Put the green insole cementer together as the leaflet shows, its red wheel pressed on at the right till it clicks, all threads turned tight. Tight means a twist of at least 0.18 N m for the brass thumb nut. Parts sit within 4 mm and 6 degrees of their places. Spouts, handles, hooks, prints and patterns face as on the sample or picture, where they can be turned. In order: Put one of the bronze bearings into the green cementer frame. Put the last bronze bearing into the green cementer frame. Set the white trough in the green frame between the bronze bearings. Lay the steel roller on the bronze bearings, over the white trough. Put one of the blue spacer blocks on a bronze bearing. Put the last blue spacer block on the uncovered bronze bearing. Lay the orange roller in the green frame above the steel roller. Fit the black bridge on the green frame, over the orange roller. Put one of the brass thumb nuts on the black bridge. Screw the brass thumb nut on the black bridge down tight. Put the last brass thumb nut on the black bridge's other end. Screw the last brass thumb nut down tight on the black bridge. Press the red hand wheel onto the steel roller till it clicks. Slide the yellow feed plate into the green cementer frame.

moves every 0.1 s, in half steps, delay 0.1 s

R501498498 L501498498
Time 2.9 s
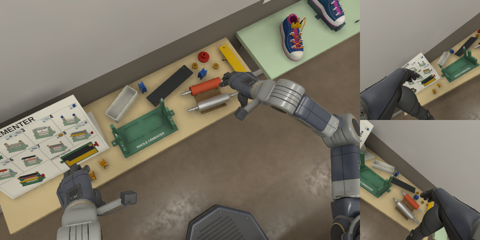C571 R547688334500600500447500585096t515488623i521606624m504606625r487607622l472604602e626681303 L448668262500600500552500415096t515512623i521394624m504394625r487393622l472396602e449662176

B503501500
B509504499
R500500500 B518507498
L496504503 B527511497
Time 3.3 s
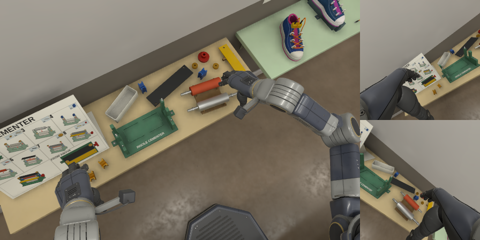C571 R546688335500600500448500585096t515488623i521606624m504606625r487607622l472604602e624681304 L447668263500600500552500415096t515512623i521394624m504394625r487393622l472396602e448662178

B535514496
B541517496
B546519495
B549520495
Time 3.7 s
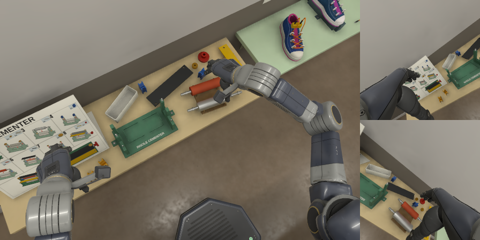C571 R531689349500600500449500586096t515488623i521606624m504606625r487607622l472604602e608681316 L430668278500600500551500414096t515512623i521394624m504394625r487393622l472396602e430662193

B550520495
B550520495
B549519494
B545518495
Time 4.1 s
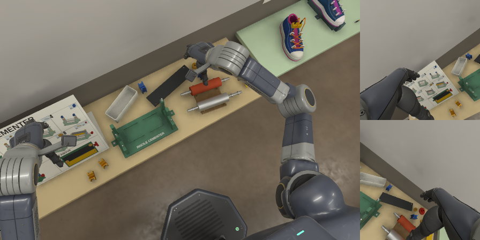C571 R516688362500600500450500587096t515488623i521606624m504606625r487607622l472604602e595681327 L414668293500600500550500413096t515512623i521394624m504394625r487393622l472396602e415662205

B540516496
B534514496
B527511497
B519508498
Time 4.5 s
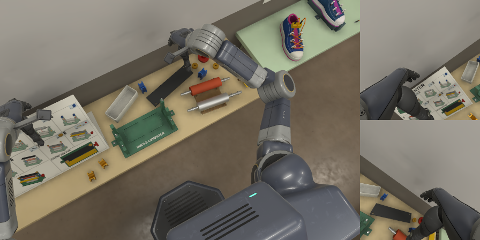C571 R503689374500600500451500587096t515488623i521606624m504606625r487607622l472604602e582681338 L401669306500600500549500413096t515512623i521394624m504394625r487393622l472396602e400662219

B510504499
R506498496
hold
L506496496
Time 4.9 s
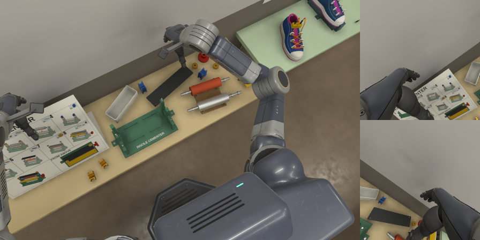C571 R501688376500600500451500587096t515488623i521606624m504606625r487607622l472604602e578681341 L398668309500600500548500413096t515512623i521394624m504394625r487393622l472396602e395662223

hold
hold
hold
hold
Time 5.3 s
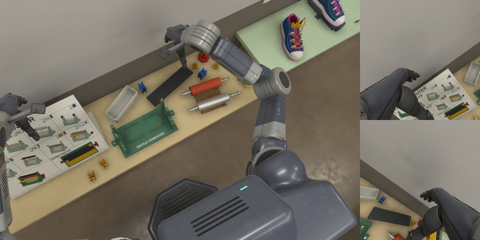C571 R501689377500600500451500587096t515488623i521606624m504606625r487607622l472604602e578681341 L398668309500600500548500413096t515512623i521394624m504394625r487393622l472396602e395662223

hold
hold
hold
R501494498 L501494498
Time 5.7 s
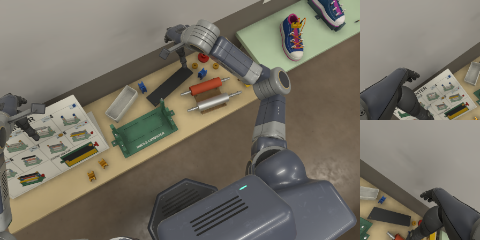C571 R501688376500600500451500587096t515488623i521606624m504606625r487607622l472604602e578681341 L398668309500600500548500413096t515512623i521394624m504394625r487393622l472396602e395662223

R500482500e497482501 L500482500e500482504
R501466498e497466501 L503466499e501466503
R504454497e497458501 L504454497e500458504
R504452497e497458501 L502452496e500458504
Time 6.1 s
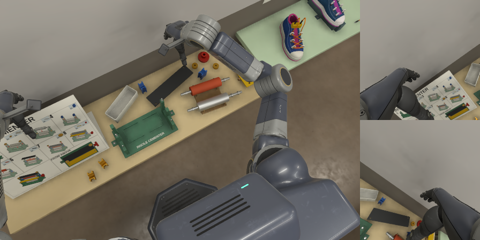C571 R501681377500600500451500587096t515488623i521606624m504606625r487607622l472604602e577675342 L398661309500600500548500413096t515512623i521394624m504394625r487393622l472396602e395655224

R501458498e497460501 L501458498e500460504
R501474498e501470498 L501472498e500470500
R501490498 L503488499e499484497
Le500498504
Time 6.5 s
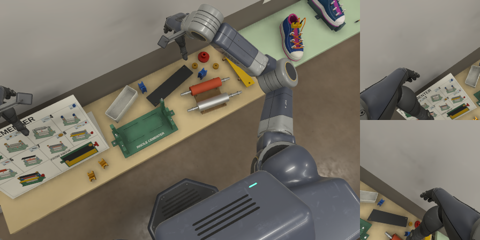C571 R501675376500600500451500587096t515488623i521606624m504606625r487607622l472604602e578668341 L398655309500600500548500413096t515512623i521394624m504394625r487393622l472396602e395648223

hold
hold
hold
E501502
E505515
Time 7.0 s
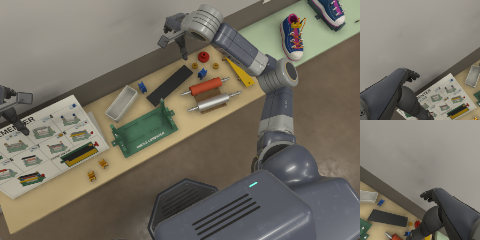C571 R501675376500600500452500587096t515488623i521606624m504606625r487607622l472604602e578668341 L398655309500600500548500413096t515512623i521394624m504394625r487393622l472396602e395649224

E509531
E511537
E508527
hold
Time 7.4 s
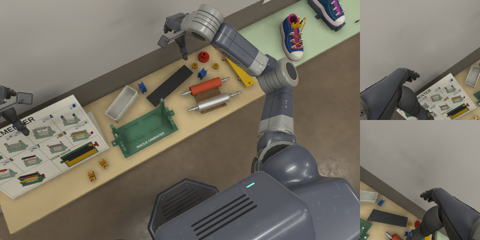C571 R501675376500600500451500587096t515488623i521606624m504606625r487607622l472604602e578668341 L398655309500600500548500413096t515512623i521394624m504394625r487393622l472396602e395649224

hold
hold
hold
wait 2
L505516491500510500500t500495501i500504501m500505500r500505500l500503502
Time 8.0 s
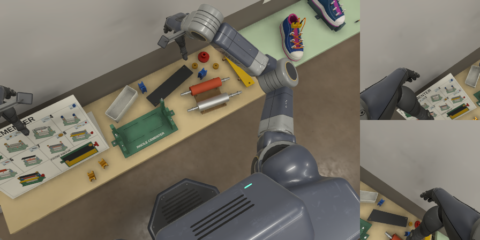C571 R501675376500600500451500587096t515488623i521606624m504606625r487607622l472604602e578668341 L398655309500600500548500413096t515512623i521394624m504394625r487393622l472396602e395649224

L509536484500520500500t500489501i500512501m500512500r500512500l500509505
L511548481500524500500t500488501i500513501m500512500r500512500
L512554479500528500500t500487500i500511500m500512500r500512500l501509504e500554470
L515562476500534500500t500488500i500511500m500512500r500512500l501510503e504556468
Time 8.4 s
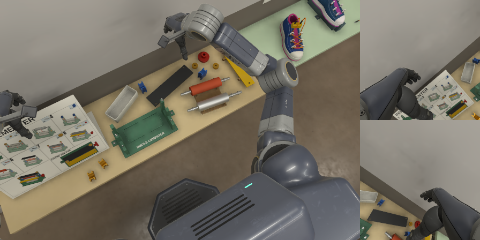C571 R501675376500600500451500587096t515488623i521606624m504606625r487607622l472604602e578668341 L400664306500600500535500406079t515500624i521407626m504406625r488405622l472404607e395659218

L516568475500536500500t500488500i500511500m500512500r500512500l500510502e509564468
L516570475500536500500t500487500i500511500m500512500r500512500l500512501e512568466
L516570475500538500500t500489500i500511500m500511500r500511500l500511500e516566470
L518570476500538500500t500490499i500505499m500502499r500505500l500505500e519562474
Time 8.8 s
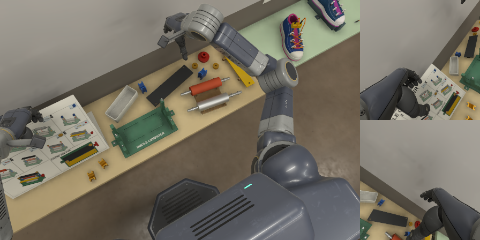C571 R501675376500600500451500587096t515488623i521606624m504606625r487607622l472604602e578668341 L403679301500600500507500400049t515485624i521421626m504421625r488420622l473418609e398674210

L516570475500536500500t500501500i500503500m500502500r500502500e522558473
L517572473500536500500t500497500i500504500m500502500r500502500l500502500e524556477
L517570473500538500500t501483496i500512498m500507499e525552480
L516570475500538500500t500496500i500502500m500501500e526546482
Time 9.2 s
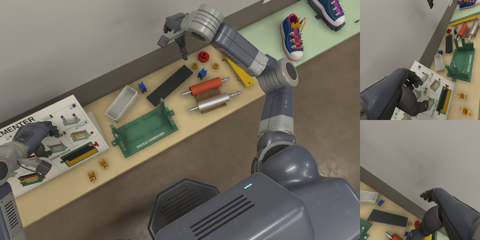C571 R501675376500600500451500587096t515488623i521606624m504606625r487607622l472604602e578668341 L407696295500600500479500402038t515480624i521427625m504425625r488425622l472423609e403686205

L516570475500538500500t500504500i500497500m500500501e525540484
L516570475500538500500t499510502i500494501m500499501
L516570475500538500500t500505501
L515570474500536500500
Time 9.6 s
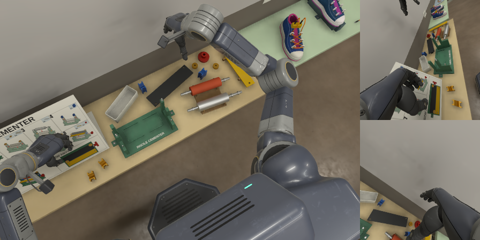C571 R501675376500600500451500587096t515488623i521606624m504606625r487607622l472604602e578668341 L410710291500600500454500411036t515478624i521428625m504426626r488426622l473424609e408693202

L516570475500536500500
L516570475500538500500e516520495
L516570475499538502500e514514496
L516570475499538502500e514516499
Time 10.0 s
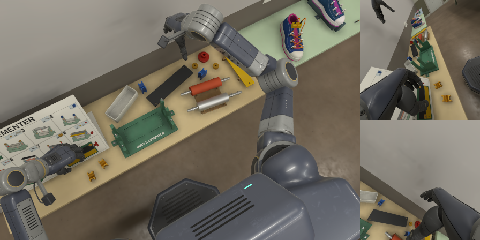C571 R501675376500600500451500587096t515488623i521606624m504606625r487607622l472604602e578668341 L413728285500600500428500430038t515480625i521427625m504427626r488426622l473424609e414701199

L515570474500538500500e513516501
L514572476500534500500e512516502
L513572480500530500500e511514504
L510562487500520500500e509512505
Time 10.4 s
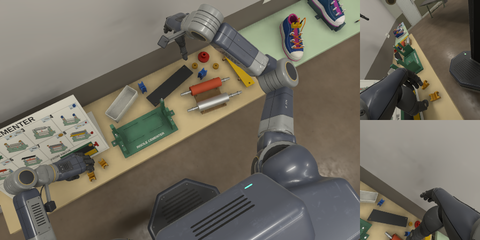C571 R501675376500600500451500587096t515488623i521606624m504606625r487607622l472604602e578668341 L416744279500600500412500452038t515480625i521427625m504427626r488426622l473424609e417705200

L504546493
L502522497
L501506498
hold
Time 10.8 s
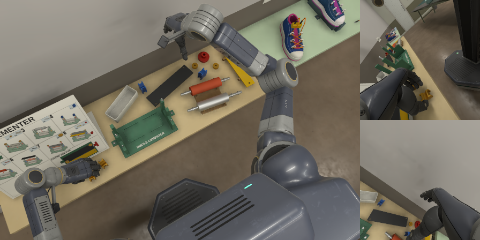C571 R501675376500600500451500587096t515488623i521606624m504606625r487607622l472604602e577668341 L417753278500600500409500458038t515480625i521427625m504427626r488426622l473424609e419706200

hold
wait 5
L504496497
hold
hold
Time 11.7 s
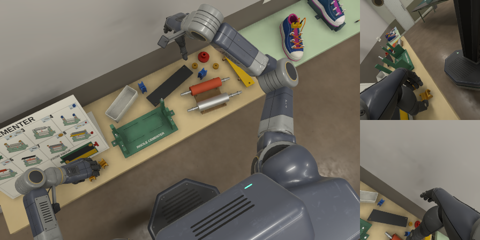C571 R501675376500600500451500587096t515488623i521606624m504606625r487607622l472604602e578668341 L417753278500600500409500458038t515480625i521427625m504427626r488426622l473424609e419706200

hold
L501514498500502500500
L503530499
L503532499
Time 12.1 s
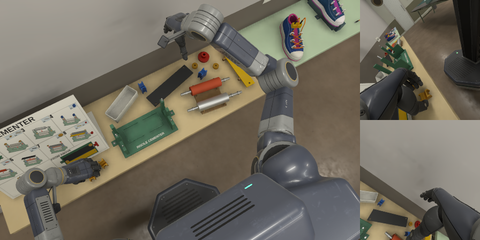C571 R501675376500600500451500587096t515488623i521606624m504606625r487607622l472604602e577668341 L417756278500600500409500458038t515480625i521427625m504427626r488426622l473424609e420707200

L501526498
L501516498
hold
hold
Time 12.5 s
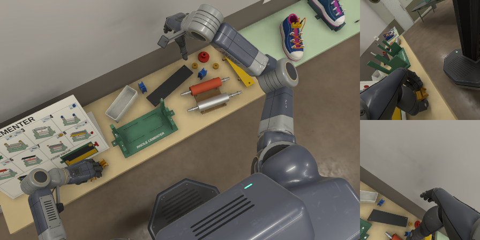C571 R501675376500600500451500587096t515488623i521606624m504606625r487607622l472604602e577668341 L417760278500600500409500458038t515480625i521427625m504427626r488426622l473424609e421708201

Lt500495500i500504500m500505500r500504500l500504500
Lt500494500i500505500r500505500l500505500
Li500505500m500506500r500505500l500505500
Lt500495500i500505500m500506500r500505500l500505500
Lt500496500i500505500m500506500r500505500l500505500
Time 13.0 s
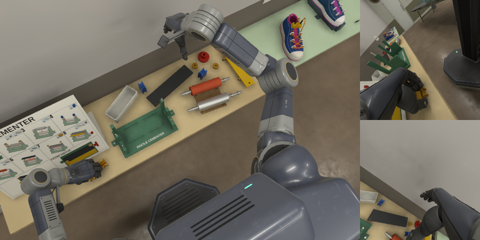C571 R501675376500600500451500587096t515488623i521606624m504606625r487607622l472604602e577668341 L417760278500600500409500458028t515474625i521432625m504432626r488431622l472429609e421708201

Lt500496500i500505500m500506500r500505500l500505500
Lt500496500i500505500m500506500r500505500l500505500
Lt499500500i500505500m500500499r500505500l500505500
Lt500493498i500502499m500502499r500506500l500506500
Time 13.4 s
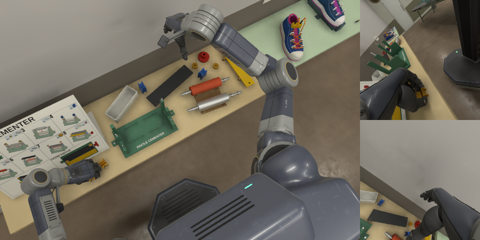C571 R501675376500600500451500587096t515488623i521606624m504606625r487607622l472604602e578668341 L417760278500600500409500458019t515472625i521437626m504438626r488437622l472435609e421708201

Lt501486496i500504498m500503498
Lt502480494i500507497m500505498r500503499
Lt501482494r500503499
Lt500486496l500501500
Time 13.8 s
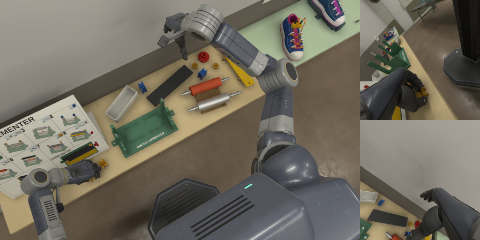C571 R501675376500600500451500587096t515488623i521606624m504606625r487607622l472604602e577668341 L417760278500600500409500458017t517469624i521437625m504439625r487441622l472441609e421708200

Lt499489497i499508498m500504499r500502499
hold
L503496499
L503478499
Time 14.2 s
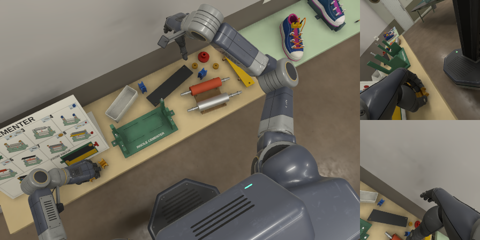C571 R501675376500600500451500587096t515488623i521606624m504606625r487607622l472604602e577668341 L417760278500600500409500458017t516470624i521437625m504439625r487441622l472442609e421708200

L501454498
L502428501e478476499
L508410507t498487497e470470504
L520410522500498500500t498486495i500509497e470472518
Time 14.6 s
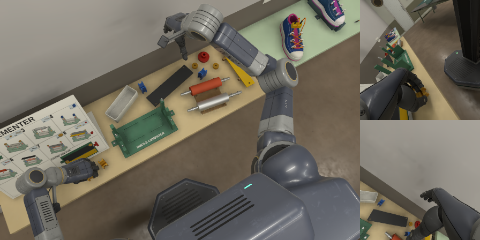C571 R501675376500600500451500587096t515488623i521606624m504606625r487607622l472604602e578668341 L418748279500600500409500458017t516470624i520437626m504439625r487441621l472442609e417704200

L531418540t499484495i500510497m501504498e468476533
L541432555500498500500t499483494e468478549
R503498499 L547444565500496500500e474480559
L551450569500494500500e478480565
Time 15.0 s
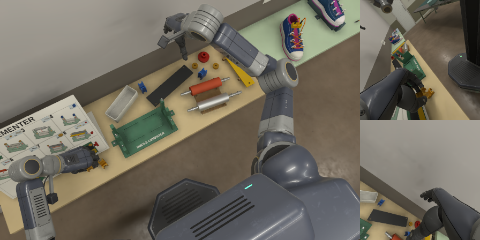C571 R501675376500600500451500587096t515488623i521606624m504606625r487607622l472604602e578668341 L425731289500600500410500457017t515470624i521437625m504439625r487441622l472442609e410699210

L554454569e480478569
L554454569502496501500e483476573
L553454570502494501500e486472575
L551462569e493472574
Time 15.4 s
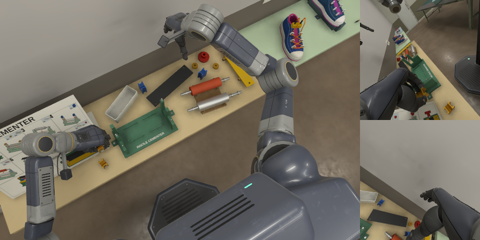C571 R501675376500600500451500587096t515488623i521606624m504606625r487607622l472604602e578668341 L436720305499600500411499454017t515469624i521437625m504439625r487441622l472442609e406693226

L546472562501496498500e501478569
L531498540e505494540
L513522514
L503520499
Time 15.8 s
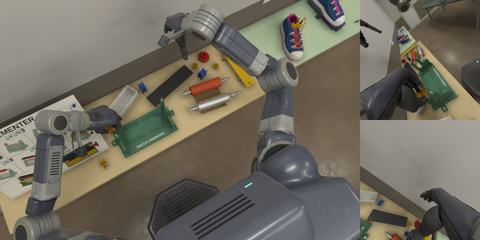C571 R501675377500600500451500587096t515488623i521606624m504606625r487607622l472604602e578668341 L445718317500600499413500451017t515469624i521437625m504439625r487441622l472442609e407691235

hold
hold
hold
hold
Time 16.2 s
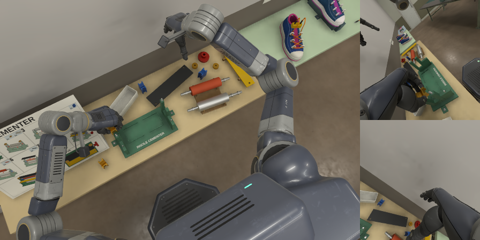C571 R501675376500600500451500587096t515488623i521606624m504606625r487607622l472604602e578668341 L444719316500600500413500451017t515469624i521437625m504439625r487441622l472442609e407692235

hold
hold
L501502498502504501500
L501504498502510501500
L501506498500514500500
